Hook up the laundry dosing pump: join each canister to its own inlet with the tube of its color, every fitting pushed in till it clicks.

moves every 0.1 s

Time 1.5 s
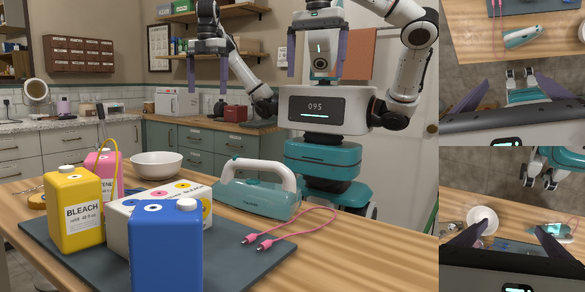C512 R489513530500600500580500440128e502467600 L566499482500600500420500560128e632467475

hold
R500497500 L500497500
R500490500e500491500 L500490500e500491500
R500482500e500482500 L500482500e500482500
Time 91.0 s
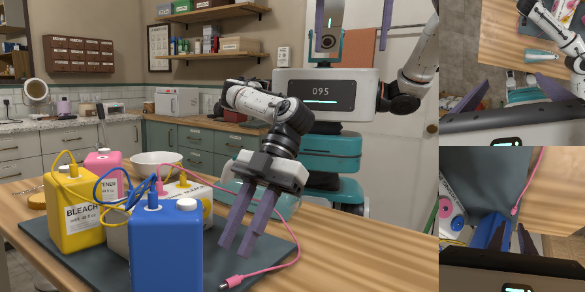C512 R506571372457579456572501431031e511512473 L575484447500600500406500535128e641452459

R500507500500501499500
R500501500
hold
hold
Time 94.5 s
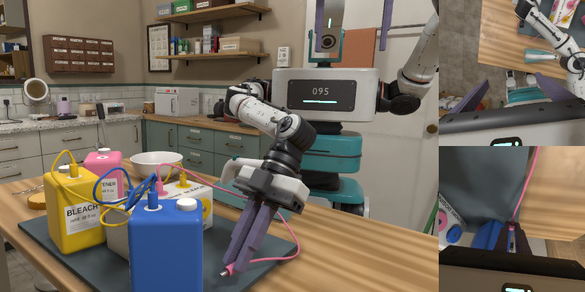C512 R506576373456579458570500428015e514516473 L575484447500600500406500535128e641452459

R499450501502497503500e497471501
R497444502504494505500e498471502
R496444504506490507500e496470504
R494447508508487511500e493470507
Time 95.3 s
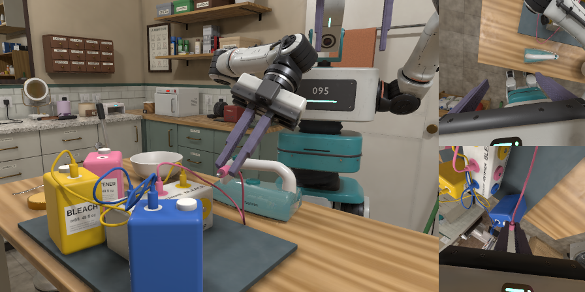C512 R502537383448574457585539465015e504492479 L575484447500600500406500535128e641451459

R494488532516482515500
R493491536517482515500e479482517
R491493539518483514500e480481519
R489493542519484512500
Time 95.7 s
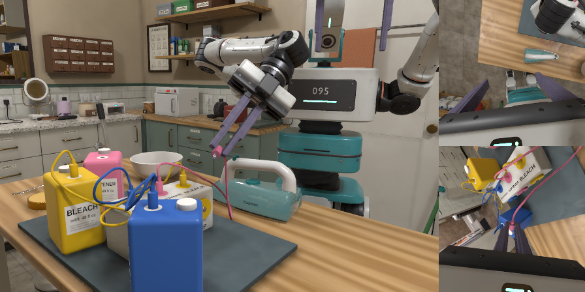C512 R498533399443572460578562501015e494484486 L575484447500600500406500535128e641452459

R486492543520485511500
R481491544520486510500
R477492544520487509500
R472492543520488508500
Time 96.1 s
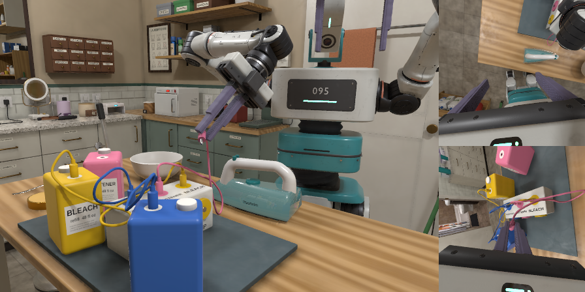C512 R489529418440573468564568536015e483479497 L575484447500600500406500535128e641452459

R468493540521489508500e481491526
R464494536520489508500e483493525
R462495532520489507500e483497525
R459497528520489507500e484500523
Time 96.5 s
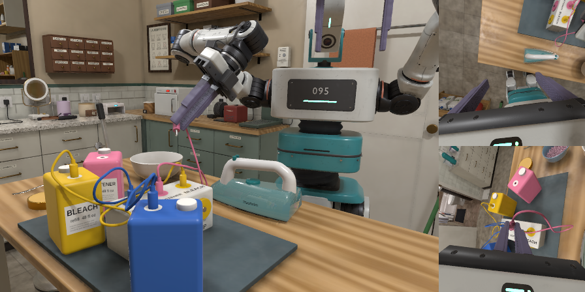C512 R473526433436574479547559565015e475476509 L575484447500600500406500535128e641452459

R456498523520488508500e486502521
R455500519520487508500e487503519
R454501515520486508500e489503517
R453503512520486509500
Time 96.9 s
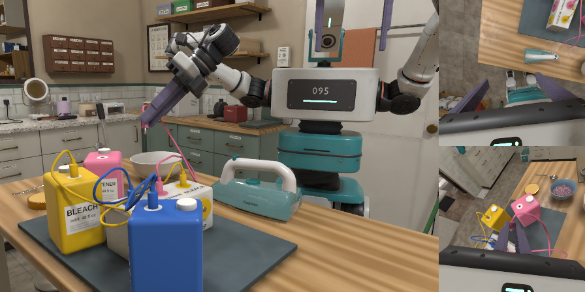C512 R453526441431571487525540588015e469478517 L575484447500600500406500535128e641451459

R453505511520486509500
R455507511520486509500
R457510511520486509500
R462517510519487508500e493507509
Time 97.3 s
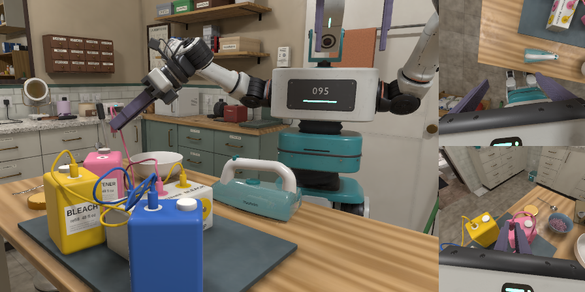C512 R435529445424565492504517599015e465481522 L575484447500600500406500535128e641452459

R469524508516489506500e494508506
R482523504510494504500
R494518500504497502500
R500510499
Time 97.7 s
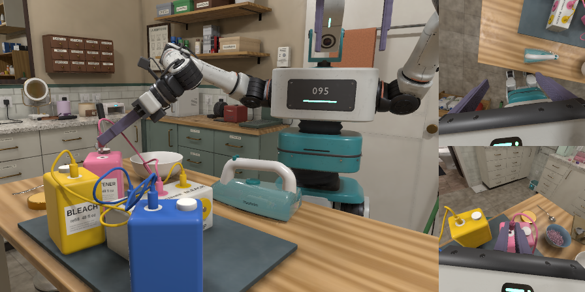C512 R426539447421561494492500600015e463484523 L575484447500600500406500535128e641451459

hold
hold
hold
hold
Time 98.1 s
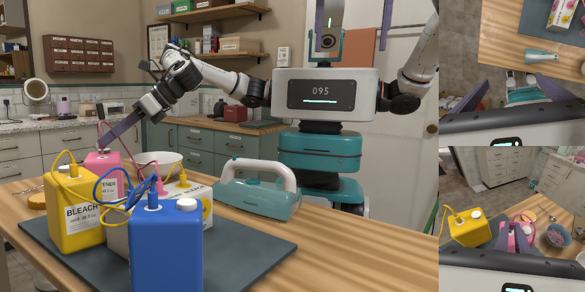C512 R427540447421561494492500600015e463485523 L575484447500600500406500535128e641451459

hold
hold
hold
hold
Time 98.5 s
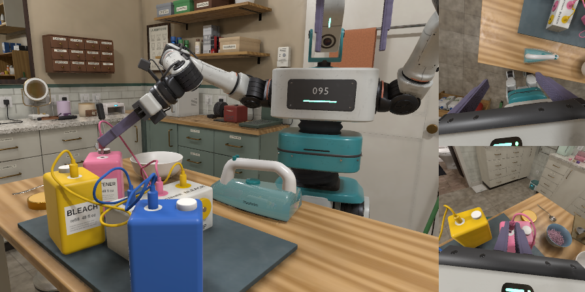C512 R427540447421561494492500600015e463485523 L575484447500600500406500535128e641451459

hold
hold
hold
R500503499501500499500
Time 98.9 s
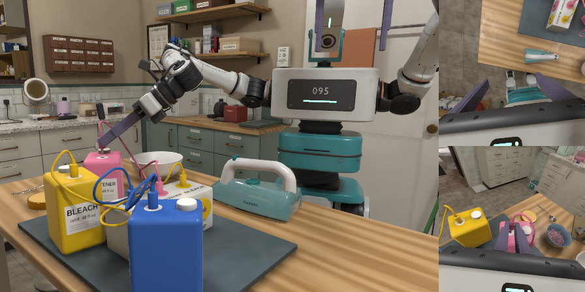C512 R427540447421561494492500600015e463485523 L575484447500600500406500535128e641451459

R500506499
R500507500
R501508500
R500508500e497508500
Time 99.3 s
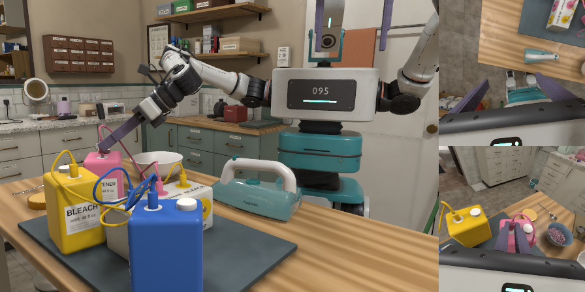C512 R427543447421561494492500600015e462486522 L575484447500600500406500535128e641451459

R500509500e496511500
R500511501
R500513501
R500514500
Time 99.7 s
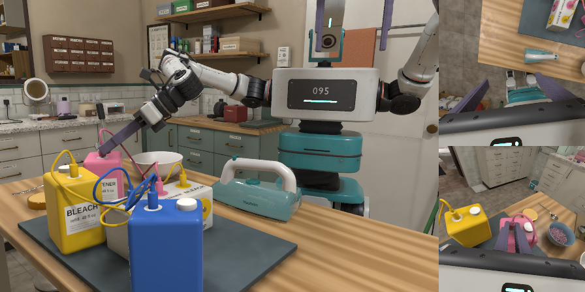C512 R427545447420560494492500600015e461489522 L576484447500600500406500535128e641452459

R500515500
R500512501
hold
hold
R500506501
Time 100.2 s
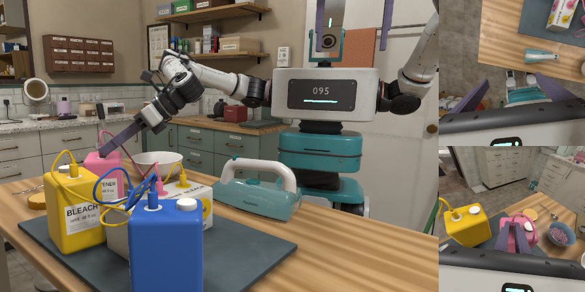C512 R427545447420559494492501600015e461489521 L576484448500600500406500535128e641452459

R500501501
R500499501
R500498501
hold
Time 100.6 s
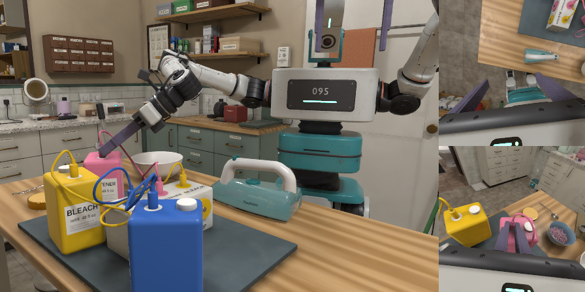C512 R427545447422562494492500600015e461489522 L575484447500600500406500535128e641452459

hold
hold
R501498501500500500517
hold
hold
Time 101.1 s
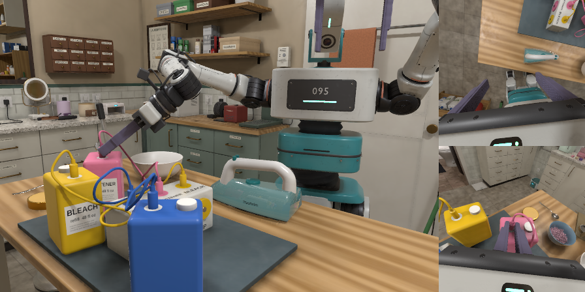C512 R427545447422562494492500600020e461489523 L575484447500600500406500535128e641452459

hold
hold
hold
R500500500
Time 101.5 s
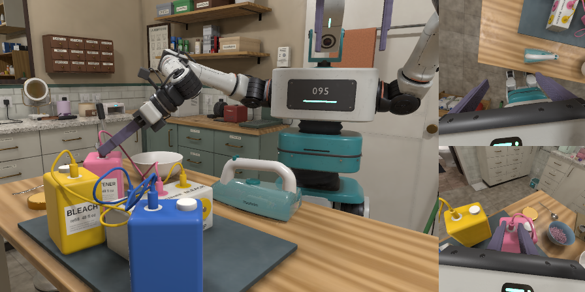C512 R427545447422562494492500600032e461489523 L575484447500600500406500535128e641452459

R506496501
R512491501
R518485501
R522480501
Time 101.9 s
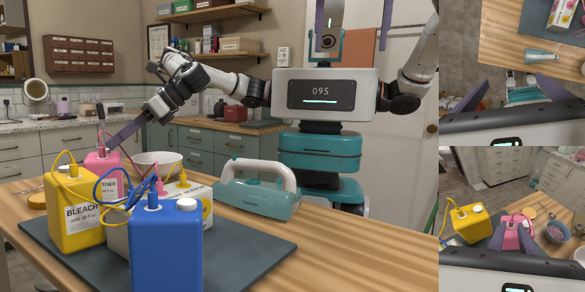C512 R433540447422562493492500600032e462487522 L575484447500600500406500535128e641452459

R524475500501500497500
R522471497502500494500
R511471488502499488500
R500472480502499484500
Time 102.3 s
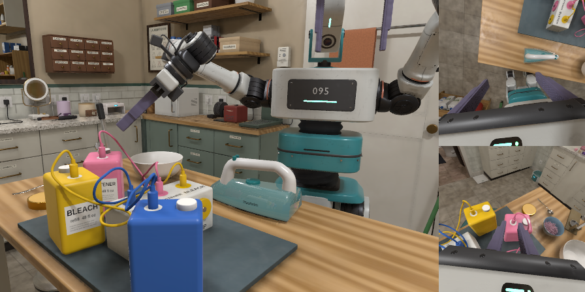C512 R440527444430572495491499600032e465482520 L576484447500600500406500535128e641452459

R502471478501500483500e515486483
R512470479500501484500
R517468481500501486500
R516470483500501488500
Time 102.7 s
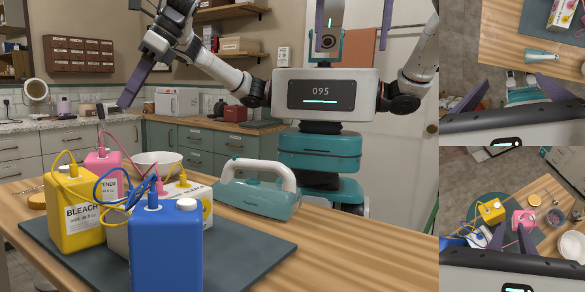C512 R445514435449586497492499600032e473476511 L576484447500600500406500535128e641452459

R512478487500501490500
R507485491500500493500
R503492495500500496500
hold
